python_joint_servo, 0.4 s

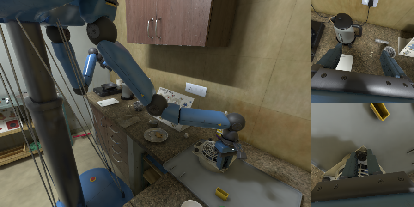R joints 65 33 58 0 -91 -118, 308 -713 822, 0 0 -100, -80 60 0, 25. L joints 28 10 134 27 -104 158, 513 338 1087, 70 -12 -71, -16 -99 0, 94. Torso joints 696. Base. Camera -283 -775 1326, 73 57 -39, 63 -78 3
right.servo_j([1.141, 0.577, 1.016, 0.001, -1.593, -2.062])
right.gripper.move(0.025)
left.servo_j([0.494, 0.171, 2.345, 0.465, -1.818, 2.765])
left.gripper.move(0.094)
torso.move(0.696)
base.move(0.000, 0.000, 0.000)

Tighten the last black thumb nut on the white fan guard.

right.servo_j([1.140, 0.578, 1.012, 0.001, -1.591, -2.062])
right.gripper.move(0.020)
